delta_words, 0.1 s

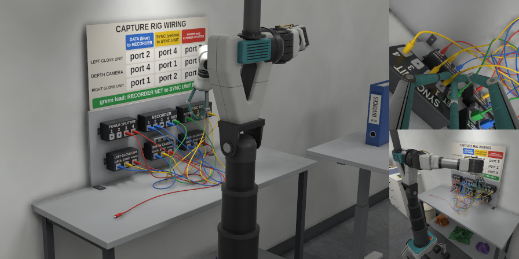R 20 631 2538, -12 97 20, -47 12 -87, 4, tips 0 -13 198, 2 4 195, -7 4 197. Base. Camera 843, 0 26 97, 100 -1 0

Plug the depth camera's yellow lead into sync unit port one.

R left 5 up 1 away 5 tipaway 0 open 10t500519493i485487491m522486489 B500500500
